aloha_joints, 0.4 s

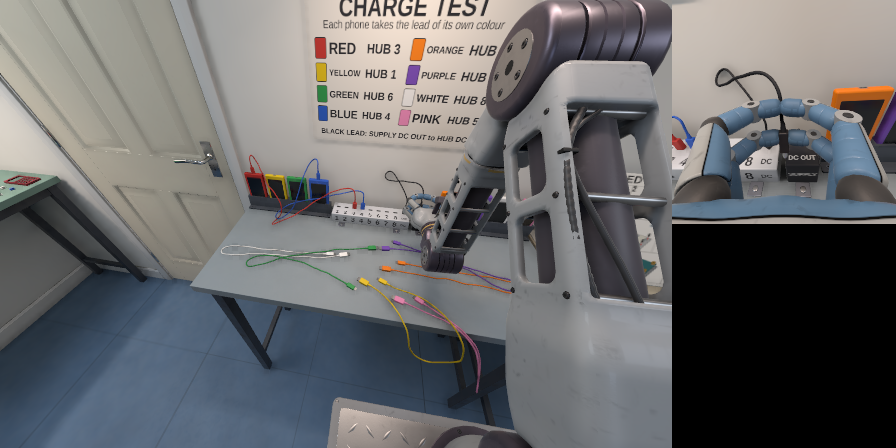R joints -1 47 132 -1 -85 93, 905 17 983, 100 3 -7, 3 -100 -6, 0, tips 18 -9 132, 18 4 131, -18 10 129, -18 -11 129. Torso joints 438. Base. Head 9 42. Camera 282 203 1415, 73 11 -67, 15 -99 0
[-0.021, 0.825, 2.299, -0.013, -1.487, 1.628, 0.00, 0.018, -0.009, 0.132, 0.018, 0.004, 0.131, -0.018, 0.010, 0.129, -0.018, -0.011, 0.129, 0.438, 0.000, 0.000, 0.000, 0.151, 0.740]

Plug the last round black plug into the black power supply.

[0.005, 0.963, 2.128, 0.020, -1.572, 1.577, 0.00, 0.018, 0.008, 0.119, 0.018, -0.019, 0.113, -0.018, -0.010, 0.116, -0.018, 0.010, 0.116, 0.438, 0.000, 0.000, 0.000, 0.150, 0.740]
